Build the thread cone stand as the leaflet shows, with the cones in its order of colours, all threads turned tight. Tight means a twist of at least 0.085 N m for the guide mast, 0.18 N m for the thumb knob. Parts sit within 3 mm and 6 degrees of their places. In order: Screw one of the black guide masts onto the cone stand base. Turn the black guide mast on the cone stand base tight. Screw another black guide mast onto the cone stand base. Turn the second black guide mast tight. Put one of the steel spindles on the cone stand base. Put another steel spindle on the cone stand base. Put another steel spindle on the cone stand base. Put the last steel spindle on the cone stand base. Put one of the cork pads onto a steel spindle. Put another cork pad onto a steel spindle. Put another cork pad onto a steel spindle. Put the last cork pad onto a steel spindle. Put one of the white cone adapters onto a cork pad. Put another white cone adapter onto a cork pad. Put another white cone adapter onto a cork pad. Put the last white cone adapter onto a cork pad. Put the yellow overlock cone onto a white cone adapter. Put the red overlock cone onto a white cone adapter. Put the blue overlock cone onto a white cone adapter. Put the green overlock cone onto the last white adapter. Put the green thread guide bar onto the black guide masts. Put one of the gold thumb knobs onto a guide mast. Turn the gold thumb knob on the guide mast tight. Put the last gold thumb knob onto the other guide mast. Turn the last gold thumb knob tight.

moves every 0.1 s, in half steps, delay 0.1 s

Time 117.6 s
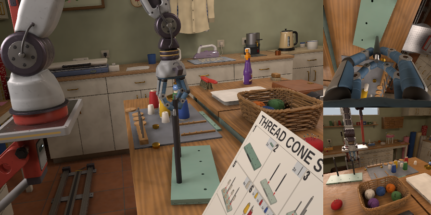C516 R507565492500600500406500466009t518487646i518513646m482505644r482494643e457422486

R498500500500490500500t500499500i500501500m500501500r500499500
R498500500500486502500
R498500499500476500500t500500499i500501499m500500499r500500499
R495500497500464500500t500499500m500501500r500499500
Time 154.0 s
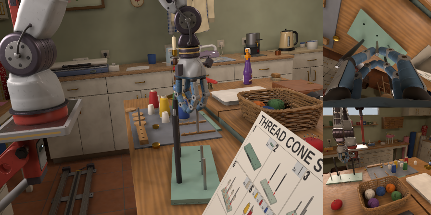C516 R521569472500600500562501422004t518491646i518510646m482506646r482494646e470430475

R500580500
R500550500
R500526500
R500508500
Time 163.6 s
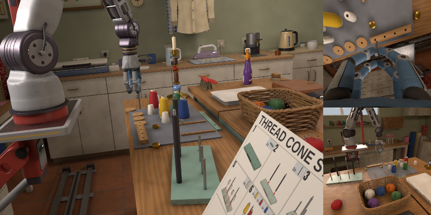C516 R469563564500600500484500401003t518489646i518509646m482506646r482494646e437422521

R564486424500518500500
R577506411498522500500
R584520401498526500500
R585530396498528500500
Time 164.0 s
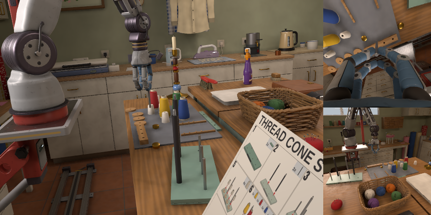C516 R484562546499600500469500405003t518489646i518509646m482506646r482494645e444421513

R587536396500528498500
R587540396500526498500
R587542396500526498500
R587542396500528498500
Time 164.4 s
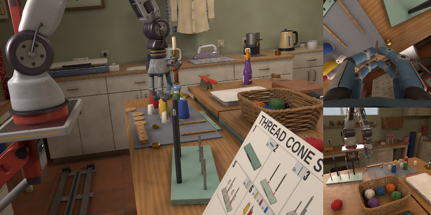C516 R501570526499600501452500412003t518489646i518509646m482506646r482494646e458426505

R586544398498528499500
R583546403498526499500
R570548417498522499500
R552546437500516498500
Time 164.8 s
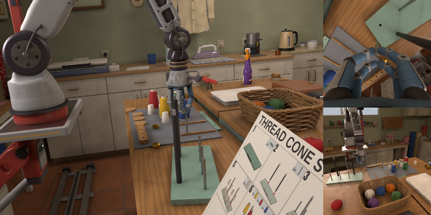C516 R517579506499600500437500422003t518489646i518509646m482506646r482494646e472434495

R532536463500510498500
R515524484
R503510497
hold
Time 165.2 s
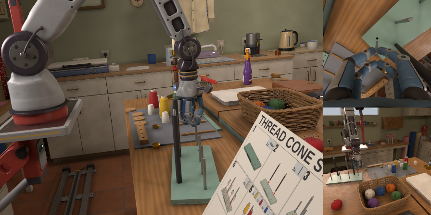C516 R522585501500600500434500425003t518489646i518509646m482506646r482494645e478438493

hold
R500500500
hold
hold
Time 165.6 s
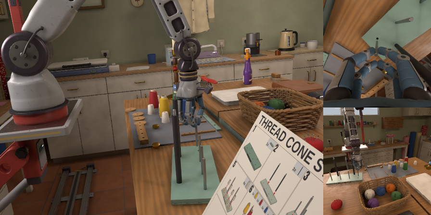C516 R521585501500600500434500425003t518489646i518509646m482506646r482494645e478438493

R502502500
R503504497
R506510492
R508512490
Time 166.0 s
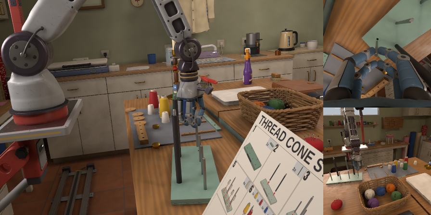C516 R522586501500600500434500425003t518489646i518509646m482506646r482494645e479439493

R504514493
R501512498
R498510500
R499510502
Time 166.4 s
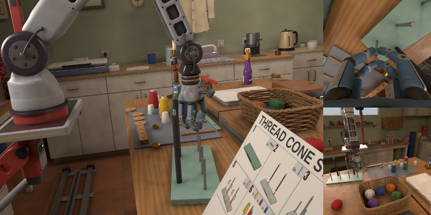C516 R523588500500600500434500425003t518489646i518509646m482506646r482494645e480441492

R498512500
R500514500
R500510500
R500508500
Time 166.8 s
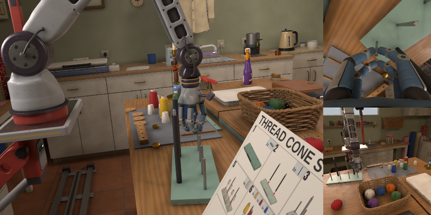C516 R523591500500600500434500425003t518489646i518509646m482506646r482494645e482443493

hold
Rt500508497i500491497
hold
hold
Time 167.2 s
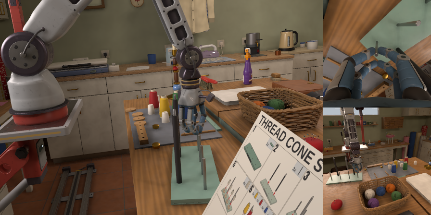C516 R523591500500600500434500425003t518490646i518509647m482506646r482494645e482443493

hold
Rt500503499i500495498m500496499r500504499
R500502500t500499500i500499500m500499500r500501500
Ri500501500m500501500r500499500
hold
R500496500t500500499i500501499m500501499r500499499
